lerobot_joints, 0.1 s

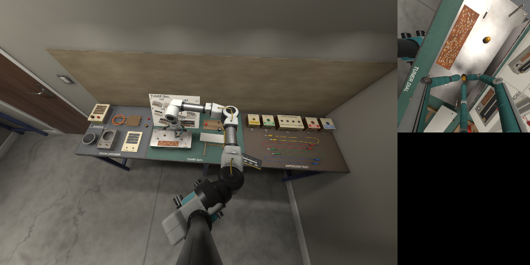R joints 80 46 -84 92 -98 89 -97, 536 -184 107, 0 0 -100, 79 -61 0, 19, tips 0 -16 200, 13 8 200, -13 8 200. Torso joints 436. Base. Head -35 62. Camera 35 -45 1080, 38 -26 -89, -57 -82 0
{"j1.pos": 79.6, "j2.pos": 46.2, "j3.pos": -83.7, "j4.pos": 91.9, "j5.pos": -97.8, "j6.pos": 88.5, "j7.pos": -96.7, "grip.pos": 11, "thumb_x.pos": 0.0, "thumb_y.pos": -16.2, "thumb_z.pos": 199.5, "index_x.pos": 13.4, "index_y.pos": 7.7, "index_z.pos": 199.6, "middle_x.pos": -13.4, "middle_y.pos": 7.9, "middle_z.pos": 199.5, "t1.pos": 436.1, "forward.pos": 0.0, "left.pos": 0.0, "turn_left.pos": 0.0, "pan.pos": -34.7, "tilt.pos": 62.1}

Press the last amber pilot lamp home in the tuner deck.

{"j1.pos": 79.5, "j2.pos": 46.2, "j3.pos": -83.8, "j4.pos": 91.9, "j5.pos": -97.8, "j6.pos": 88.5, "j7.pos": -96.7, "grip.pos": 12, "thumb_x.pos": 0.0, "thumb_y.pos": -17.0, "thumb_z.pos": 199.7, "index_x.pos": 14.8, "index_y.pos": 8.4, "index_z.pos": 199.9, "middle_x.pos": -14.6, "middle_y.pos": 8.7, "middle_z.pos": 199.7, "t1.pos": 436.1, "forward.pos": -0.1, "left.pos": -0.1, "turn_left.pos": 0.0, "pan.pos": -34.6, "tilt.pos": 62.2}
